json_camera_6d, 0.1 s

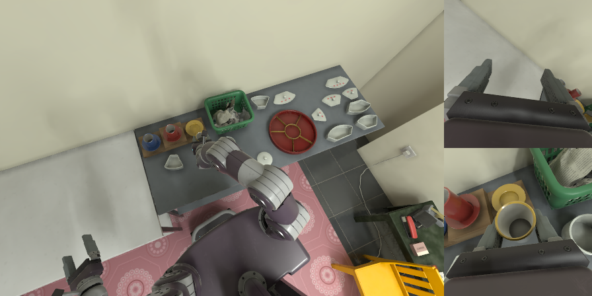R -107 -51 1079, -16 -48 86, 98 -14 11, 57. L -498 348 723, -62 -60 50, 68 -74 -4, 94. Base. Camera 1092, 4 -36 -93
{"right": {"position": [-0.107, -0.051, 1.079], "rotation": [-0.073, -0.867, -0.492, 0.984, -0.144, 0.107], "gripper": 0.057}, "left": {"position": [-0.498, 0.348, 0.723], "rotation": [-0.390, -0.312, -0.867, 0.677, -0.735, -0.040], "gripper": 0.094}, "base": [0.000, 0.000, 0.000]}

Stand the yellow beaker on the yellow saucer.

{"right": {"position": [-0.114, -0.062, 1.084], "rotation": [-0.073, -0.867, -0.493, 0.984, -0.144, 0.107], "gripper": 0.047}, "left": {"position": [-0.498, 0.349, 0.722], "rotation": [-0.388, -0.312, -0.867, 0.677, -0.735, -0.038], "gripper": 0.094}, "base": [0.000, 0.000, 0.000]}
